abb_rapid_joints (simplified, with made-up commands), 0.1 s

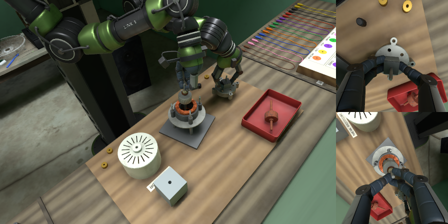R joints -41 22 88 -30 -96 -126, 500 85 220, -16 -1 -99, -92 37 14, 0, tips 0 -6 145, 12 8 146, -12 -1 143. L joints 3 0 93 -34 -71 -120, 503 303 85, 0 0 -100, 52 85 0, 24, tips 0 20 144, 12 -21 146, -12 -21 146. Torso joints 759. Base. Camera 841 -254 658, -53 39 -75, 69 72 -11
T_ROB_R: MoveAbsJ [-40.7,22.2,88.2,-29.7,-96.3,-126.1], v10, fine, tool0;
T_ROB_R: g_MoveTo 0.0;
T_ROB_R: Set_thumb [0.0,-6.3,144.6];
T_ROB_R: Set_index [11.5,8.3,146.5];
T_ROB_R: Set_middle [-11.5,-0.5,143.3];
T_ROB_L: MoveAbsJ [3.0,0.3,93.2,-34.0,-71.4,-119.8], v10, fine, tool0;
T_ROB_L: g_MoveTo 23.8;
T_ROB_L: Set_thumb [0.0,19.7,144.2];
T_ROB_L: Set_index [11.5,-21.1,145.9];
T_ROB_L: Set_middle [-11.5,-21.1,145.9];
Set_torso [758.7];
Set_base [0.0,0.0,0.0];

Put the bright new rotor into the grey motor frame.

T_ROB_R: MoveAbsJ [-40.5,22.5,87.1,-29.6,-95.5,-125.8], v50, fine, tool0;
T_ROB_R: Set_thumb [0.0,9.4,137.1];
T_ROB_R: Set_index [11.5,-15.6,132.6];
T_ROB_R: Set_middle [-11.5,-9.2,138.4];
T_ROB_L: MoveAbsJ [3.0,0.2,93.4,-34.0,-71.5,-119.8], v10, fine, tool0;
T_ROB_L: g_MoveTo 9.1;
T_ROB_L: Set_thumb [0.0,-3.9,133.4];
T_ROB_L: Set_index [11.5,-0.2,138.1];
T_ROB_L: Set_middle [-11.5,-1.1,138.0];
Set_base [0.1,0.0,0.0];
